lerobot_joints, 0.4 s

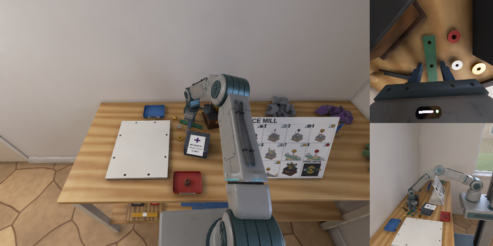R joints 4 68 19 70 -24 46 -44, 689 73 13, 0 1 -100, -90 43 0, 44. Torso joints 591. Base. Head -3 49. Camera 2 146 800, 66 -3 -75, -5 -100 0
{"j1.pos": 4.0, "j2.pos": 67.5, "j3.pos": 19.1, "j4.pos": 70.0, "j5.pos": -24.1, "j6.pos": 46.3, "j7.pos": -44.2, "grip.pos": 40, "t1.pos": 590.8, "forward.pos": 0.0, "left.pos": 0.0, "turn_left.pos": 0.0, "pan.pos": -2.9, "tilt.pos": 48.7}

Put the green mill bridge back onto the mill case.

{"j1.pos": 4.0, "j2.pos": 67.5, "j3.pos": 19.0, "j4.pos": 70.0, "j5.pos": -24.1, "j6.pos": 46.2, "j7.pos": -44.2, "grip.pos": 0, "t1.pos": 590.8, "forward.pos": 0.0, "left.pos": 0.0, "turn_left.pos": 0.0, "pan.pos": -2.9, "tilt.pos": 48.6}
